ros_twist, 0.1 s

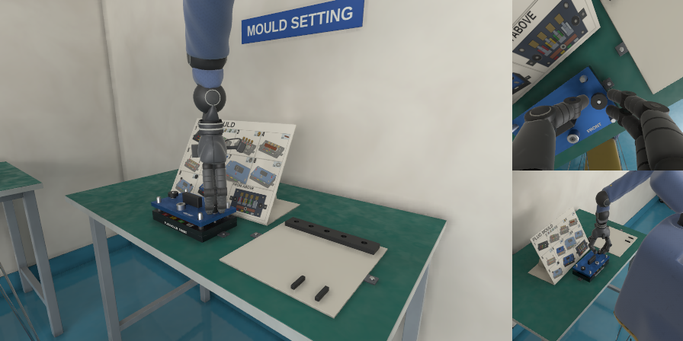R 662 -189 862, 0 -1 -100, -34 -94 1, 30, tips 0 -27 177, 15 25 178, -15 26 178. Base. Camera 378 -854 1136, 51 82 -26, 85 -53 -1

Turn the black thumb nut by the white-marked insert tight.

twist: {linear: {x: -0.003, y: -0.001, z: 0.000}, angular: {x: -0.01, y: 0.00, z: 1.83}}
gripper: {position: 0.029}
thumb: {thumb_x: 0.000, thumb_y: 0.000, thumb_z: 0.000}
index: {index_x: 0.000, index_y: 0.000, index_z: 0.000}
middle: {middle_x: 0.000, middle_y: 0.000, middle_z: 0.000}
cmd_vel: {linear: {x: 0.000, y: 0.000}, angular: {z: 0.00}}
